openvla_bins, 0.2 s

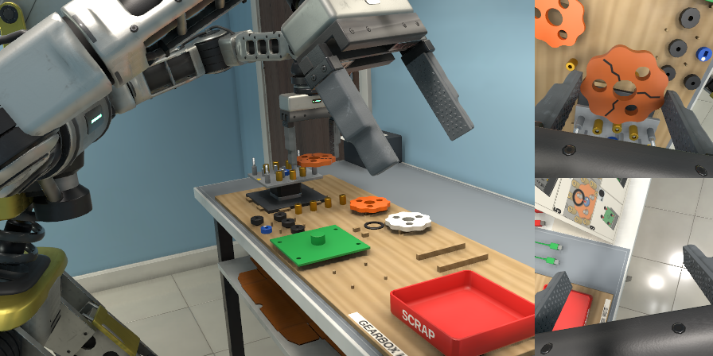R 115 -31 410, 47 87 -15, -68 25 -69, 110. L 89 -44 1047, 7 96 27, -93 16 -33, 78. Base. Camera 378, -8 -96 -27

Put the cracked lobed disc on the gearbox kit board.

128 128 128 128 128 128 255 137 161 123 128 128 128 159 128 128 128
